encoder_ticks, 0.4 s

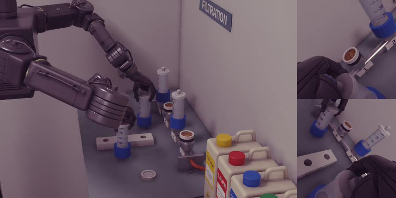R joints 75 42 -106 134 27 -73 83, 391 -62 126, 0 0 -100, 93 38 0, 34, tips 13 16 104, 20 64 105, 5 62 105, -9 36 47, -18 35 43. L joints 88 48 -113 116 36 -60 86, 509 159 126, 1 0 -100, -100 6 -1, 35, tips 13 -16 104, 20 -63 105, 4 -63 105, -8 -36 47, -18 -35 43. Torso joints 837. Base. Camera 203 -1435 846, 18 90 -41, 98 -20 0
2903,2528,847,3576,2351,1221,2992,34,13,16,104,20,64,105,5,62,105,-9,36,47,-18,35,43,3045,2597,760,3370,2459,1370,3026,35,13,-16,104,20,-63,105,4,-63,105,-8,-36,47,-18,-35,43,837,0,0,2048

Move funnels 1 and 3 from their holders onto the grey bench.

2900,2527,846,3577,2349,1223,2991,20,14,37,98,19,55,104,5,51,101,-9,36,46,-18,34,44,3045,2596,761,3370,2460,1370,3026,20,13,-37,99,19,-53,103,4,-52,102,-8,-37,47,-18,-34,43,837,0,0,2048
